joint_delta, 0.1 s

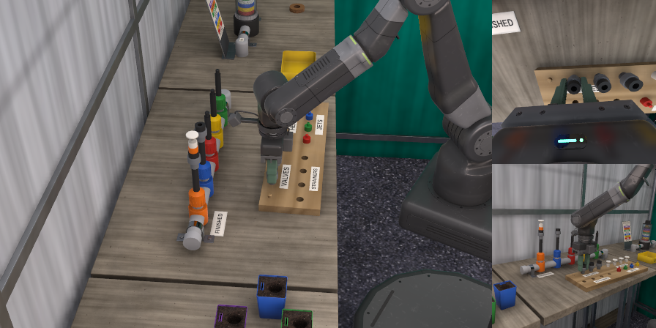R joints -46 34 90 0 56 20, 433 297 48, 0 0 -100, 45 -90 0, 26. Torso joints 404. Base. Camera -189 1369 1063, 43 -66 -62, -84 -53 -1

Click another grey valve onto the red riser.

R500497498500505500492 B500500500
